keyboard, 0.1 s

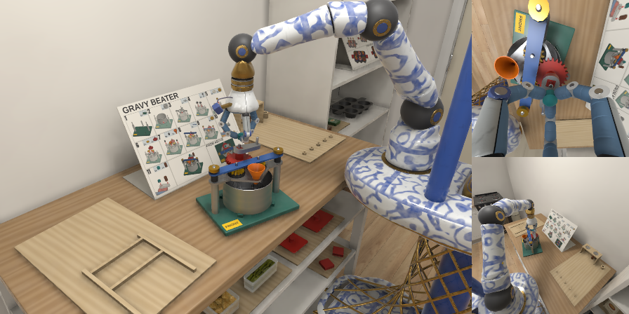R 15 443 930, -1 100 0, -26 0 97, 16, tips 0 -16 131, 14 8 131, -14 8 132. Base. Camera 1526, 0 47 88, 100 0 0

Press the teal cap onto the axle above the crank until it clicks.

> a2 f4 s1 x15
